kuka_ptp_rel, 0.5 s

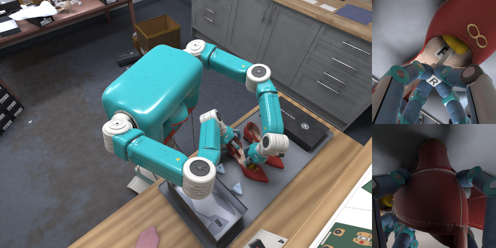R joints 97 25 -87 120 54 -74 58, 380 48 77, 48 28 -83, 29 84 45, 64, tips 0 -41 123, 38 0 123, 0 37 123, -29 0 122. L joints 98 17 -86 60 -70 94 43, 470 18 75, -26 11 -96, 91 -29 -28, 6, tips 0 10 122, 10 0 123, 0 -10 123, -10 0 123. Torso joints 368. Base. Camera 463 -510 925, -31 51 -80, 86 52 0

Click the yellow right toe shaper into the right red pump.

R: PTP_REL {A1 -0.04, A2 -0.07, A3 -0.02, A4 0.09, A5 -0.09, A6 -0.08, A7 0.14}
R: GRIP(49.6)
R: SET_middle({middle_x 0.0, middle_y 0.1, middle_z -0.9})
L: PTP_REL {A1 0.08, A2 4.67, A3 -2.04, A4 12.01, A5 -10.59, A6 -13.66, A7 7.54}
L: GRIP(0.0)
